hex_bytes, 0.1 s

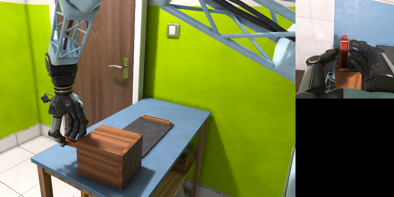R -276 410 706, 1 100 3, 41 -3 91, 30, tips 0 -28 176, 30 24 178, 0 25 178, -30 25 178. Camera 1315, 2 32 95, 100 -5 0

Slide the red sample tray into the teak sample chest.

8147FD802800800800CBE800800800800800800800800800800800800
